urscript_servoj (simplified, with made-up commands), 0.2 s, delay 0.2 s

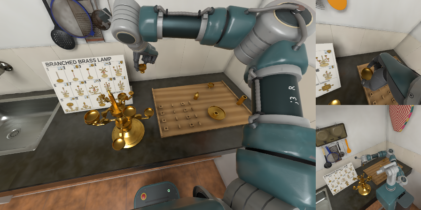R joints 116 26 -96 101 73 -95 120, 579 -21 291, 20 20 -96, 73 -69 1, 24, tips 15 19 124, 15 71 125, 6 45 63, -10 42 56, -22 42 51. Torso joints 722. Base. Head -10 50. Camera 130 -16 543, 63 -11 -77, -18 -98 0
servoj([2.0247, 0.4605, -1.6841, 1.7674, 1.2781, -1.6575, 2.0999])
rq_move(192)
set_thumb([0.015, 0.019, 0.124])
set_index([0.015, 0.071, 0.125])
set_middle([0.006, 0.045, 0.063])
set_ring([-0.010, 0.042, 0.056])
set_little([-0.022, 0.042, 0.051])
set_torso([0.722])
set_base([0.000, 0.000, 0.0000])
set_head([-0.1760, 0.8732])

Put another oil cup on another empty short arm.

servoj([2.1015, 0.2125, -1.5988, 1.7236, 1.4145, -1.7705, 2.2455])
rq_move(232)
set_thumb([0.016, 0.037, 0.120])
set_index([0.017, 0.053, 0.121])
set_middle([0.006, 0.044, 0.063])
set_little([-0.021, 0.041, 0.051])
set_base([0.000, 0.000, 0.0001])
